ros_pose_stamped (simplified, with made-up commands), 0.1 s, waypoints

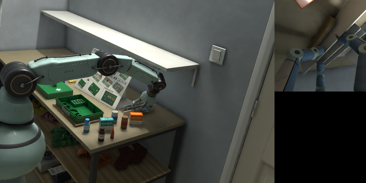R 696 25 45, 10 46 -88, -5 89 45, 49, tips 0 0 141, 42 24 146, -42 24 146. Base. Camera -380 -1092 779, 62 69 -38, 77 -63 14
pose: {position: {x: 0.6960, y: 0.0250, z: 0.0446}, orientation: {x: -0.011, y: 0.971, z: 0.234, w: 0.052}}
gripper: {position: 0.0490}
thumb: {thumb_x: 0.0000, thumb_y: 0.0001, thumb_z: 0.1411}
index: {index_x: 0.0421, index_y: 0.0243, index_z: 0.1463}
middle: {middle_x: -0.0421, middle_y: 0.0243, middle_z: 0.1463}
base: {forward: 0.0000, left: 0.0000, turn_left: 0.000}

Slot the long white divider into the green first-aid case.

pose: {position: {x: 0.6952, y: 0.0290, z: 0.0325}, orientation: {x: -0.012, y: 0.973, z: 0.226, w: 0.051}}
gripper: {position: 0.0498}
thumb: {thumb_x: 0.0000, thumb_y: 0.0009, thumb_z: 0.1408}
index: {index_x: 0.0426, index_y: 0.0245, index_z: 0.1465}
middle: {middle_x: -0.0426, middle_y: 0.0244, middle_z: 0.1465}
base: {forward: 0.0001, left: -0.0003, turn_left: 0.000}
